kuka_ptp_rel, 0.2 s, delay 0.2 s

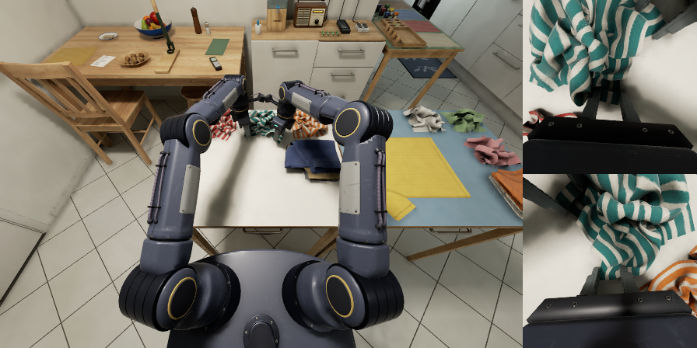R joints -9 62 7 53 -22 65 -36, 650 -77 841, 8 12 -99, 83 -56 0, 36. L joints -12 71 0 33 -13 77 -65, 678 61 841, 3 -14 -99, -98 -18 0, 36. Torso joints 440. Base. Head 0 56. Camera 45 0 1442, 56 0 -83, 0 -100 0

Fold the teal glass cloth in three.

R: PTP_REL {A1 0.10, A2 0.39, A3 -0.05, A4 -0.10, A5 -0.03, A6 -0.29, A7 -0.04}
L: PTP_REL {A1 0.10, A2 0.50, A3 0.00, A4 -0.40, A5 -0.01, A6 -0.10, A7 -0.07}
